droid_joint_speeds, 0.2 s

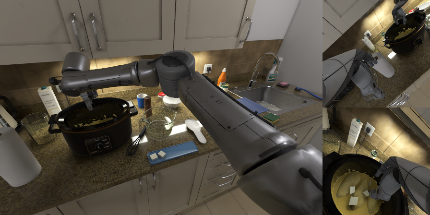R joints 102 24 -89 71 73 -69 77, 792 67 1157, -2 0 -100, 100 -4 -2, 30, tips 13 19 134, 16 83 135, 7 47 80, -11 44 71. L joints 110 105 -98 128 89 -57 38, 552 404 1230, 0 0 -100, -98 19 0, 89, tips 10 1 134, 25 -103 135, 7 -104 135, -11 -104 131. Torso joints 775. Base. Camera 140 -27 1496, 78 -33 -53, -38 -92 1

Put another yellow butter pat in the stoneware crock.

[-0.08, 0.73, 0.03, 1.14, -0.17, -0.03, 0.22, 0.74, 0.000, 0.005, 0.000, 0.000, -0.005, 0.003, 0.000, 0.000, 0.000, 0.000, 0.000, -0.005, -0.02, 0.01, -0.02, -0.01, 0.00, 0.03, -0.03, 0.15, 0.000, 0.000, 0.000, 0.000, 0.000, 0.000, 0.000, 0.000, 0.000, 0.000, 0.000, 0.000, 0.006, 0.000, 0.000, 0.00]
